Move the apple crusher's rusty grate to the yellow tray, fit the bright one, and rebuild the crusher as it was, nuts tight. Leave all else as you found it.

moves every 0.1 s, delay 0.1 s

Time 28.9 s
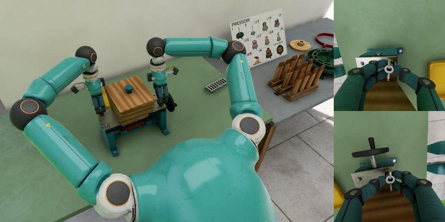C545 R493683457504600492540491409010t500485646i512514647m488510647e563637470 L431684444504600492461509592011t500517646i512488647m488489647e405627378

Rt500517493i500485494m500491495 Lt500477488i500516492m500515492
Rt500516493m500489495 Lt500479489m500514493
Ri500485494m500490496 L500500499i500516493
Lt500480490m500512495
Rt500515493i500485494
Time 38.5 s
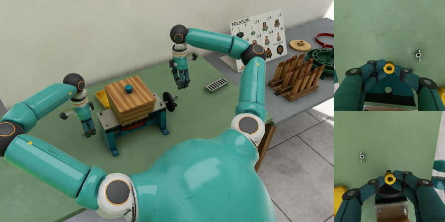C545 R515684481503600493549493413013t500484645i512515647m488512646e584641469 L420703427503600494452507588012t500517645i512486646m488489646e393634361

R513544513 L494547491e494517500
R510547510 L497533495e496512501
R509547510 L499518499500500499500e498507502
R509548508i500494498 L500509500e500503503
R507546506t500506498 L500504500
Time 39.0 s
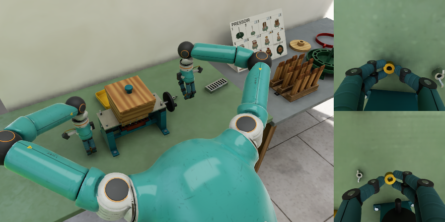C545 R523708490504600493549493413013t500484645i512515647m488512646e591650469 L417723423504600494453507588012t500517645i512486646m488489646e390642360

R504533503i500493497m500497499 L500501500
R500518501t500507498m500496499 L500501500
R499508500t500506498m500497499
R500504500t500505499i500495498m500498500
R500502500m500499500
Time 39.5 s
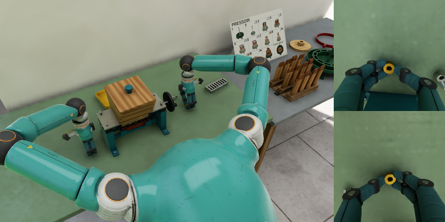C545 R525723491504600494549493413012t500484645i512515646m488511646e592656470 L417724423504600494453507588012t500517644i512486646m488489646e390642360

Li500509497m500503500
Rm500498499
Rt500505498i500493498m500497499
Rt500504498i500495498m500498499 Lt500495499i500506498m500502499
R500500500t500501500i500498500m500499500 L500500500t500498499i500502499m500501499
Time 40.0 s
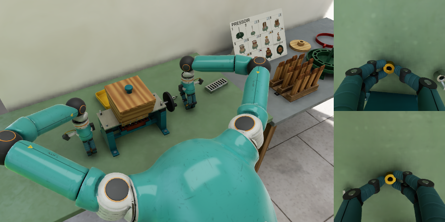C545 R524724491503600494549493413012t500484645i512515646m488512646e592656470 L417724423504600494453507588012t500517644i512486646m488489647e390642361

R500499500t500499500i500501500m500501500 Lt500501500i500499500m500499500
Rt500498500i500502500m500503500 L500500500t500502500i500498500m500498500
R500499500t500497500i500504500m500504500 L500499500t500504500i500497500m500496500
R500498500t500496500i500504500m500505500 L500498500t500505500i500496500m500495500
R500496500t500488500i500512500m500514500 L500496500t500513501i500488500m500484500
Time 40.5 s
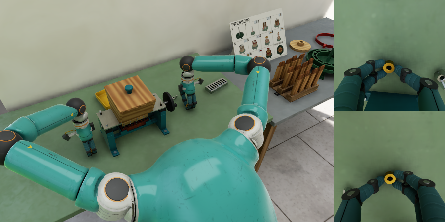C545 R525724491504600494549493413017t500482645i512517647m488514646e592656470 L417724423504600494453507588017t500519645i512483647m488487646e390642360

R500494500t500487500i500513500m500516500 L500494500t500520501i500480500m500478500
R500492500 L500492500t500526501i500475500m500472500
R500489500 L500489501t500517500
R499484500t500498500m500503500 L500485501500502500500
R496470498 L499476500500509500500
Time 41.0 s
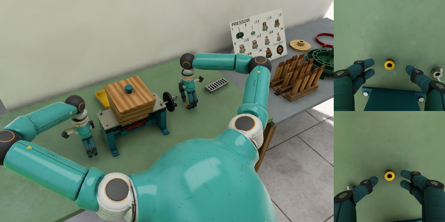C545 R525720491503600494549493413046t500468645i512531647m488530646e592654470 L417720423504600494453507588069t500545646i512459647m488459647e390640360

R492456495e493483499 L497467499501517500500i500498500
R488450493e491481499 L497465498502523500500
R487451491501500500500e487482500 L497467498501527500500
R486452491e486483500 L496467498501528500500
R483453490e483483500 L496467498501529499500
